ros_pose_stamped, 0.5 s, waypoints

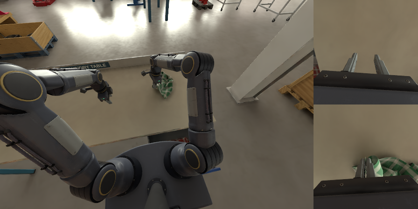R 593 -109 952, -2 8 -100, 97 23 0, 4. L 502 210 1001, 14 0 -99, 99 0 14, 45. Base. Head -12 57. Camera 42 -14 1569, 53 -11 -84, -20 -98 0
right_pose: {position: {x: 0.5928, y: -0.1093, z: 0.9524}, orientation: {x: -0.620, y: -0.783, z: -0.028, w: 0.032}}
right_gripper: {position: 0.0036}
left_pose: {position: {x: 0.5019, y: 0.2097, z: 1.0011}, orientation: {x: 0.706, y: 0.705, z: 0.050, w: 0.050}}
left_gripper: {position: 0.0445}
base: {forward: 0.0000, left: 0.0000, turn_left: 0.000}
head: {pan: -0.202, tilt: 1.002}

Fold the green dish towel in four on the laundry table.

right_pose: {position: {x: 0.5900, y: -0.1129, z: 0.9934}, orientation: {x: -0.637, y: -0.770, z: -0.048, w: -0.006}}
right_gripper: {position: 0.0059}
left_pose: {position: {x: 0.4965, y: 0.2122, z: 1.0003}, orientation: {x: 0.773, y: 0.622, z: 0.104, w: 0.064}}
left_gripper: {position: 0.0485}
